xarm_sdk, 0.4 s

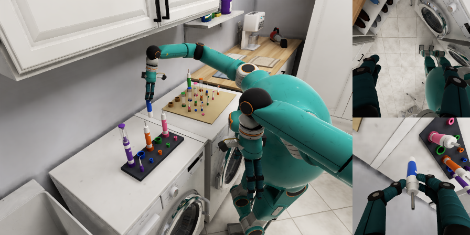R 551 -317 236, 26 5 -96, -16 99 1, 19, tips 0 -18 145, 12 18 147, -12 18 146. L 246 312 277, 0 1 -100, 0 -100 -1, 126, tips 0 75 145, 12 -74 147, -12 -74 147. Base. Camera 446 726 772, -3 -83 -55, -99 8 -7
right.set_servo_cartesian([551.2, -316.7, 235.7, 179.6, 15.3, -170.9])
right.set_gripper_position(127)
right.move_thumb(0.0, -17.7, 145.4)
right.move_index(11.5, 18.2, 147.0)
right.move_middle(-11.5, 18.4, 146.2)
left.set_servo_cartesian([246.0, 312.2, 276.9, -179.4, 0.0, 0.1])
left.set_gripper_position(850)
left.move_thumb(0.0, 75.1, 145.4)
left.move_index(11.5, -74.1, 146.5)
left.move_middle(-11.5, -74.1, 146.5)
base.move(0.0, 0.0, 0.0)

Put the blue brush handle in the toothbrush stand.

right.set_servo_cartesian([598.7, -228.9, 232.1, 179.4, 15.4, -171.8])
right.set_gripper_position(27)
right.move_thumb(0.0, -9.0, 142.5)
right.move_index(11.5, 10.2, 144.7)
right.move_middle(-11.5, 12.8, 144.3)
left.set_servo_cartesian([245.8, 312.1, 277.1, -179.5, 0.0, 0.1])
base.move(-0.1, 0.0, 0.0)
